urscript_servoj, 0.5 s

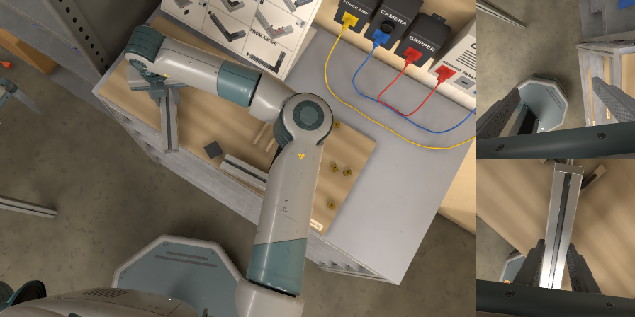R joints 89 9 -85 88 -91 94 -115, 600 47 911, 0 0 -100, 24 -97 0, 38. L joints 90 64 -62 131 -71 111 -45, 422 332 1040, 0 0 -100, 91 -42 0, 128. Torso joints 638. Base. Camera 240 -182 1867, 24 2 -97, 15 -99 1
servoj([1.5510, 0.1633, -1.4910, 1.5370, -1.5935, 1.6488, -2.0117]) # right
rq_move(180) # right
servoj([1.5726, 1.1154, -1.0762, 2.2805, -1.2325, 1.9406, -0.7805]) # left
rq_move(0) # left
set_torso([0.638])
set_base([0.000, 0.000, 0.0000])

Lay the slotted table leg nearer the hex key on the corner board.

servoj([1.5550, 0.1081, -1.5024, 1.4852, -1.5940, 1.6429, -2.7644]) # right
rq_move(200) # right
set_base([0.000, 0.000, 0.0004])
